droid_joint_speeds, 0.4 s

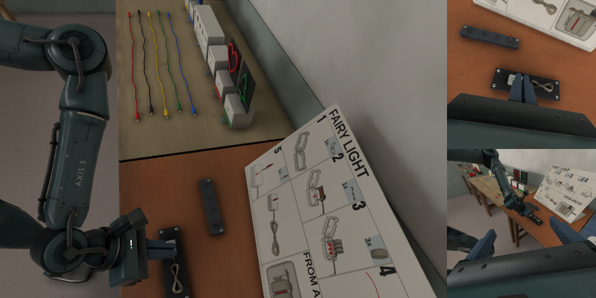R joints 5 39 17 127 -76 82 -52, 372 -196 1070, 28 90 -34, 95 -22 21, 110. L joints 81 18 -115 95 33 -82 -60, 537 102 844, 66 28 -69, 40 -92 0, 3. Torso joints 405. Base. Camera 606 -29 1390, 0 61 -79, 98 15 12

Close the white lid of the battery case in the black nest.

[0.00, 0.00, 0.01, 0.01, 0.01, 0.00, 0.01, 0.00, 0.19, 0.12, -0.01, 0.07, 0.10, 0.04, -0.10, 0.89, -0.003, 0.000, 0.000, 0.000]
